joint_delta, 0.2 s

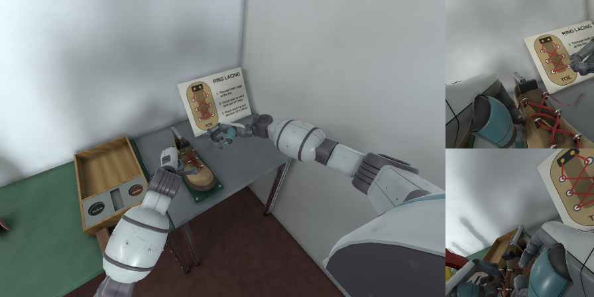R joints 46 50 -47 78 138 -51 -10, 687 -219 965, -31 90 -31, 95 31 -4, 5, tips 24 40 133, 27 77 135, 9 54 93. L joints 26 12 -38 107 -12 -58 55, 682 -70 906, 38 -30 -88, -93 -9 -37, 0, tips 21 -49 154, 25 -66 156, 9 -54 90. Torso joints 554. Base. Head -23 45. Camera 122 -32 1537, 64 -28 -71, -40 -92 0

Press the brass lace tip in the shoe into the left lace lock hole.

R502501500503499501502501t500500500m500500500 L506513499520512487501500t502489496i503514495m500500496 T499 B500500500 E501500
